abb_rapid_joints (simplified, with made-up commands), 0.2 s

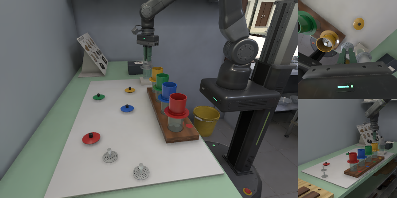R joints 12 30 94 0 56 -55, 480 -157 196, 0 0 -100, 68 -73 0, 10. Torso joints 481. Base. Camera 620 716 409, -15 -87 -46, -99 16 1
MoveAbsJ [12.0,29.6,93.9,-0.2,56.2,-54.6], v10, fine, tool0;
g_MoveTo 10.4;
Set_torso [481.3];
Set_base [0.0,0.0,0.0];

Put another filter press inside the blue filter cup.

MoveAbsJ [6.2,25.7,96.1,-0.2,58.0,-45.1], v300, fine, tool0;
g_MoveTo 0.6;
